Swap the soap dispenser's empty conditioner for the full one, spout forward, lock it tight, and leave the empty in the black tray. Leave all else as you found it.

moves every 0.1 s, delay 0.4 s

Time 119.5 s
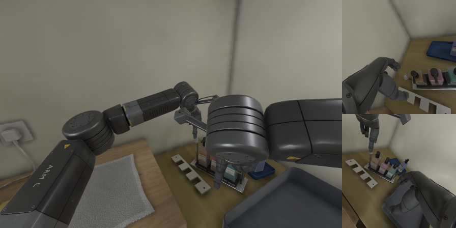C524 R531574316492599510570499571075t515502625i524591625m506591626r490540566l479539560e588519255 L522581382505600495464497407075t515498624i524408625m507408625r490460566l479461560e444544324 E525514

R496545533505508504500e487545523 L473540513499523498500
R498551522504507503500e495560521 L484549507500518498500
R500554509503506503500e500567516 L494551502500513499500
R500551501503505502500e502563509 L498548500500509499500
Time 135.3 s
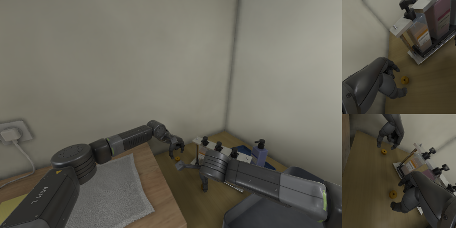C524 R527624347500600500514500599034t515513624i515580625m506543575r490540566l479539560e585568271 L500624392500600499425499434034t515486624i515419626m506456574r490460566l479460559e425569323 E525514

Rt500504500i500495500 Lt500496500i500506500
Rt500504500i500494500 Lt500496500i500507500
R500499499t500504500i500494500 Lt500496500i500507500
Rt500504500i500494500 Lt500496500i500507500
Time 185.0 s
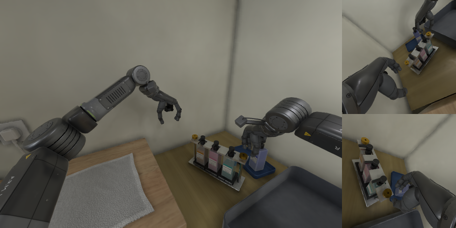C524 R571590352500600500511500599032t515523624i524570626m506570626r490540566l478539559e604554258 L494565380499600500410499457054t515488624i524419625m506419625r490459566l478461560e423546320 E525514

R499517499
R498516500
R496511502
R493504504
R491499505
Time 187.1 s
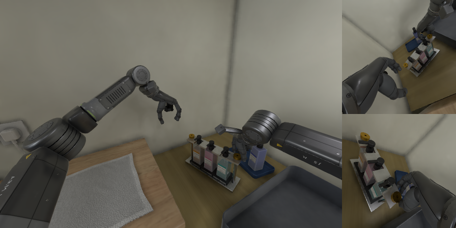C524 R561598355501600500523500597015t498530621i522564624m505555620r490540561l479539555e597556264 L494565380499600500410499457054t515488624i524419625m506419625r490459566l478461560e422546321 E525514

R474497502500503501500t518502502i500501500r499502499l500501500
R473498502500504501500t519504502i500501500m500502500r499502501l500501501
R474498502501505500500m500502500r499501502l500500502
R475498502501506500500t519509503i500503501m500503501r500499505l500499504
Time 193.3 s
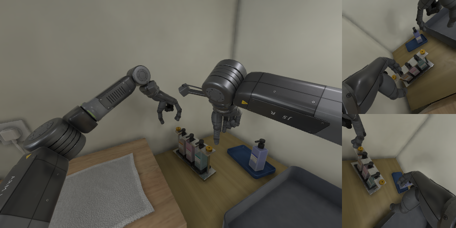C524 R537565345500600501550499587063t515508624i523585626m506586625r490541566l479539559e580534267 L495565380499600500410499457054t515488624i524419625m506419625r490459566l478461560e423546320 E525514

hold
hold
hold
hold
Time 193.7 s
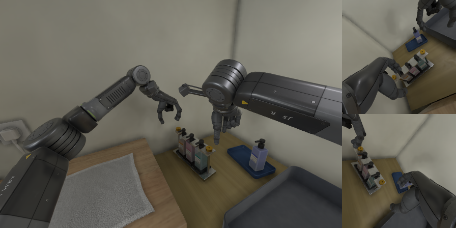C524 R537565345500600501550499587063t515508624i523585626m506586625r490541566l479539559e580534267 L494565380499600500410499457054t515488624i524419625m506419625r490459566l478461560e423546320 E525514

done
